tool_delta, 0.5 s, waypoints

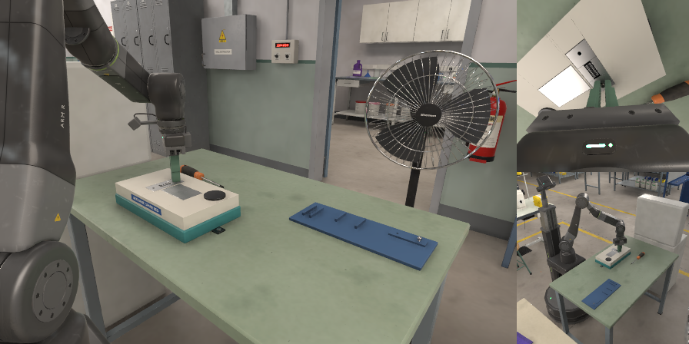R -216 298 805, 0 100 -1, -34 1 94, 8. Base. Camera 371, 0 33 94, 100 -1 0

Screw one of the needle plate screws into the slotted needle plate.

R499500501499501625492 B500500500
